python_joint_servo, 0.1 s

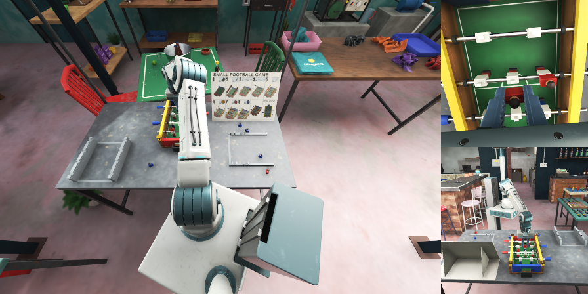R joints 65 63 27 64 -29 59 29, 470 -515 129, 0 0 -100, -91 -42 0, 22. Torso joints 591. Base. Head -67 56. Camera -49 84 810, 22 -51 -83, -92 -39 0
arm.servo_j([1.136, 1.101, 0.479, 1.118, -0.502, 1.036, 0.509])
arm.gripper.move(0.022)
torso.move(0.591)
base.move(0.000, 0.000, 0.000)
head.move(-1.174, 0.979)

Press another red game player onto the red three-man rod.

arm.servo_j([1.133, 1.125, 0.474, 1.111, -0.498, 1.016, 0.511])
arm.gripper.move(0.012)
head.move(-1.173, 0.978)
